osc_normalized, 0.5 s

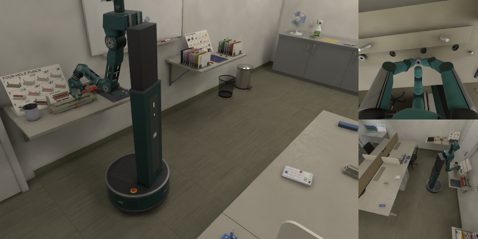R 484 6 68, -1 0 -100, -84 -55 1, 12, tips 0 -16 153, 14 8 153, -9 5 150. Base. Camera -908 1329 950, 32 -79 -52, -92 -39 2

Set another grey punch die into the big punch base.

[0.188, 0.296, -0.078, -0.001, -0.003, 0.135, 1.00, 0.000, 0.000, 0.000, 0.000, 0.000, 0.000, 0.000, 0.000, 0.000, 0.000, 0.000, 0.000]
